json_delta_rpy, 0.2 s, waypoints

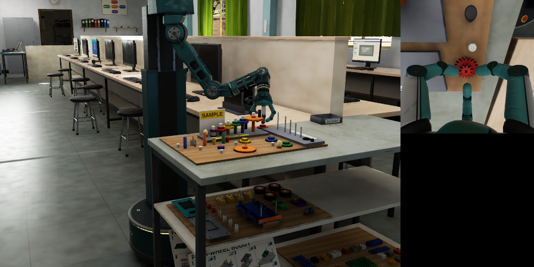R 383 335 808, 0 0 -100, -86 50 0, 37, tips 0 -27 137, 23 13 137, -23 13 137. Base. Camera 2048 -802 1241, -88 42 -24, 43 90 0

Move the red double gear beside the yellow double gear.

{"arm": {"position": {"x": 2.5, "y": -0.8, "z": -15.0}, "grip": 0.22, "thumb": {"thumb_x": 0.0, "thumb_y": 4.5, "thumb_z": 0.0}, "index": {"index_x": -3.0, "index_y": -2.0, "index_z": 0.0}, "middle": {"middle_x": 2.5, "middle_y": -1.5, "middle_z": 0.0}}, "base": {"forward": 0.8, "left": 0.0, "turn_left": 0.0}}
